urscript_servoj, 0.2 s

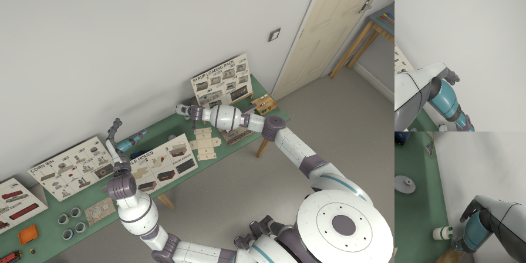R joints 77 20 -69 62 28 -54 11, 974 -111 979, 30 -40 -87, 87 50 7, 32, tips 21 22 153, 21 94 155, 9 54 93. L joints 66 36 -4 100 64 -70 87, 792 283 1522, 38 -92 -10, -91 -39 15, 119, tips 21 14 152, 30 -130 154, 6 -130 154. Torso joints 551. Base. Camera 257 332 2392, 35 -26 -90, -65 -76 -4
servoj([1.3505, 0.3419, -1.2026, 1.0737, 0.4873, -0.9446, 0.1902]) # right
rq_move(187) # right
set_thumb([0.021, 0.022, 0.153]) # right
set_index([0.021, 0.094, 0.155]) # right
set_middle([0.009, 0.054, 0.093]) # right
servoj([1.1596, 0.6260, -0.0716, 1.7423, 1.1104, -1.2270, 1.5162]) # left
rq_move(0) # left
set_thumb([0.021, 0.014, 0.152]) # left
set_index([0.030, -0.130, 0.154]) # left
set_middle([0.006, -0.130, 0.154]) # left
set_torso([0.551])
set_base([0.000, 0.000, 0.0000])

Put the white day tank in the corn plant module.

servoj([1.3390, 0.3380, -1.2037, 1.0650, 0.4758, -0.9283, 0.1925]) # right
set_thumb([0.022, 0.022, 0.153]) # right
set_middle([0.009, 0.054, 0.092]) # right
servoj([1.1586, 0.6261, -0.0707, 1.7424, 1.1115, -1.2263, 1.5153]) # left
set_thumb([0.021, 0.013, 0.152]) # left
set_base([0.000, 0.000, -0.0001])
